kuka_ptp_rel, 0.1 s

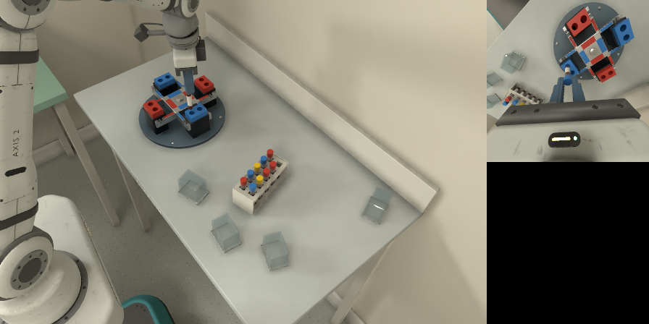R joints -30 24 101 0 55 55, 516 262 178, 1 0 -100, 42 91 0, 14. Torso joints 515. Base. Camera 230 -432 818, 33 52 -79, 85 -53 1

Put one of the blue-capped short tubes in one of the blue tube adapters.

PTP_REL {A1 -0.05, A2 -0.03, A3 0.09, A4 -0.01, A5 -0.08, A6 0.06}
GRIP(8.1)
